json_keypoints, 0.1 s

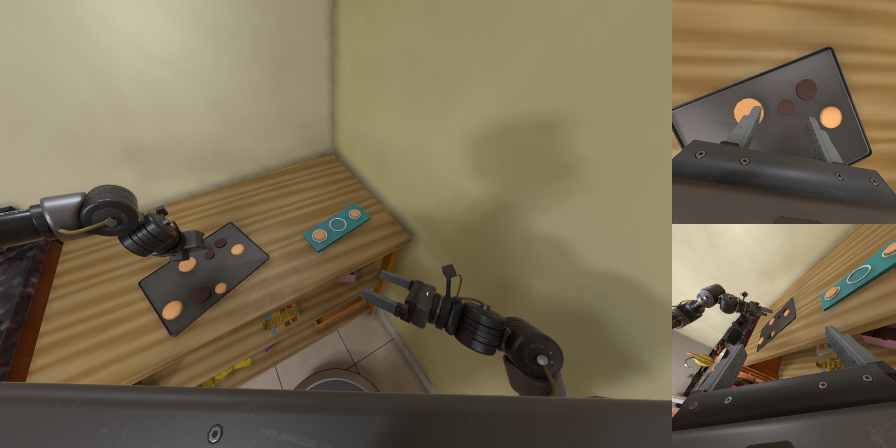R 353 -90 156, 48 86 -17, 66 -48 -57, 110. L 489 431 77, 41 11 -91, 26 -96 0, 62. Base. Camera 126 2 649, 64 1 -77, 2 -100 0
{"right": {"points": [295.4, -193.2, 176.1, 309.7, -58.5, 193.1, 396.0, -121.0, 118.6]}, "left": {"points": [440.6, 417.9, 185.4, 500.3, 391.7, 76.6, 478.6, 470.7, 76.5]}, "base": [0.0, 0.0, 0.000]}

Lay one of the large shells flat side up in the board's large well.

{"right": {"points": [295.6, -193.1, 176.2, 309.9, -58.4, 193.2, 396.2, -121.0, 118.7]}, "left": {"points": [427.6, 458.0, 172.7, 489.4, 435.0, 64.5, 463.7, 512.7, 64.2]}}
